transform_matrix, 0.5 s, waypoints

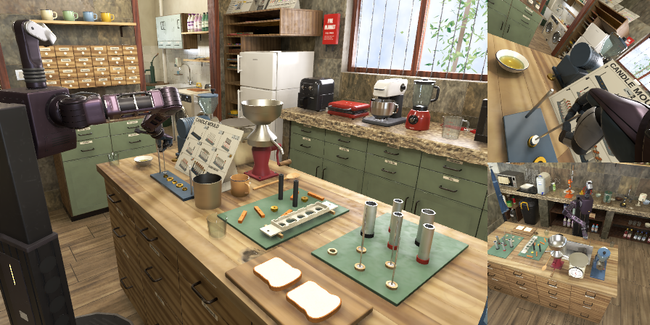R 546 -94 1045, 9 2 -100, 98 17 9, 0, tips 15 31 91, 16 44 92, 5 37 56, -8 35 50, -18 34 45. Base. Camera -650 -1178 1537, 83 45 -33, 47 -88 -1
matrix: -0.174 0.981 0.088 0.546 0.985 0.173 0.015 -0.094 0.000 0.089 -0.996 1.045; gripper: 0.000; thumb: 0.015 0.031 0.091; index: 0.016 0.044 0.092; middle: 0.005 0.037 0.056; ring: -0.008 0.035 0.050; little: -0.018 0.034 0.045
base: 0.000 0.000 0.000

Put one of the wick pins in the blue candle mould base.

matrix: -0.173 0.981 0.088 0.550 0.985 0.173 0.015 -0.096 0.000 0.089 -0.996 1.039; thumb: 0.015 0.035 0.089; index: 0.017 0.041 0.090
